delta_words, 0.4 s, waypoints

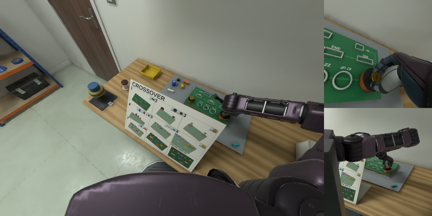R 360 534 303, -1 100 1, 90 1 43, 19, tips 11 23 104, 21 54 105, 5 56 105, -9 36 47, -19 35 43. Base. Camera 603, 0 84 54, 100 0 0

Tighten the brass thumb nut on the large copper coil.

R right 1 up 1 near 1 tipnear 1 cw 3 close 15t507518494i498490497m500492497r500500500l501499500
